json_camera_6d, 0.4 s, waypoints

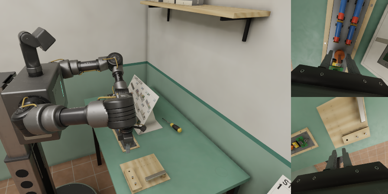R -94 271 1030, -1 88 48, 27 47 -84, 18. L -143 236 1323, 0 88 48, 92 -19 35, 42. Base. Camera 874, 1 -88 -48
{"right": {"position": [-0.094, 0.271, 1.030], "rotation": [0.962, -0.125, 0.241, 0.272, 0.467, -0.842], "gripper": 0.018}, "left": {"position": [-0.143, 0.236, 1.323], "rotation": [-0.402, -0.442, 0.802, 0.916, -0.191, 0.353], "gripper": 0.042}, "base": [0.000, 0.000, 0.000]}

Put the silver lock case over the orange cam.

{"right": {"position": [-0.094, 0.271, 1.030], "rotation": [0.962, -0.126, 0.241, 0.272, 0.467, -0.842], "gripper": 0.018}, "left": {"position": [-0.143, 0.231, 1.320], "rotation": [-0.402, -0.443, 0.802, 0.916, -0.190, 0.354], "gripper": 0.042}, "base": [0.000, 0.000, 0.000]}
